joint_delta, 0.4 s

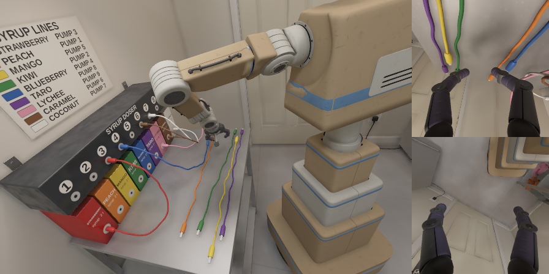R joints -15 138 25 136 -55 31 73, 272 -345 285, 0 0 -100, 0 100 0, 126, tips 0 -74 146, 0 74 147. L joints 42 97 -95 123 -5 -13 -7, 280 428 50, 50 -23 -84, 24 96 -12, 42, tips 0 29 146, 0 -29 147. Torso joints 541. Base. Camera -477 569 609, 82 -8 -57, -25 -94 -22

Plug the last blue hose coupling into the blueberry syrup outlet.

R499501500500500500500500 L490475499394551540439499t500500500i500500500 B500500500
